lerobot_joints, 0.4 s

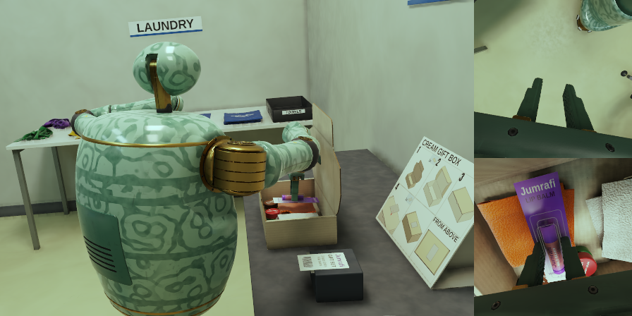R joints 85 -8 -80 39 113 -107 125, 572 26 74, -7 6 -100, -71 -71 1, 23. L joints 105 82 -88 129 138 -119 -2, 348 353 198, 0 -1 -100, -100 0 0, 30. Torso joints 336. Base. Camera -579 -891 638, 67 69 -27, 70 -71 -8
{"right_j1.pos": 85.4, "right_j2.pos": -7.5, "right_j3.pos": -80.1, "right_j4.pos": 38.9, "right_j5.pos": 113.1, "right_j6.pos": -107.3, "right_j7.pos": 124.8, "right_grip.pos": 21, "left_j1.pos": 104.8, "left_j2.pos": 82.0, "left_j3.pos": -87.6, "left_j4.pos": 129.4, "left_j5.pos": 138.2, "left_j6.pos": -119.4, "left_j7.pos": -1.6, "left_grip.pos": 27, "t1.pos": 336.2, "forward.pos": 0.0, "left.pos": 0.0, "turn_left.pos": 0.0}

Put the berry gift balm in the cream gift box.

{"right_j1.pos": 84.2, "right_j2.pos": -8.5, "right_j3.pos": -80.2, "right_j4.pos": 36.4, "right_j5.pos": 111.2, "right_j6.pos": -105.3, "right_j7.pos": 122.3, "right_grip.pos": 19, "left_j1.pos": 104.8, "left_j2.pos": 82.0, "left_j3.pos": -87.6, "left_j4.pos": 129.4, "left_j5.pos": 138.2, "left_j6.pos": -119.4, "left_j7.pos": -1.6, "left_grip.pos": 27, "t1.pos": 336.2, "forward.pos": 0.0, "left.pos": -0.1, "turn_left.pos": 0.0}
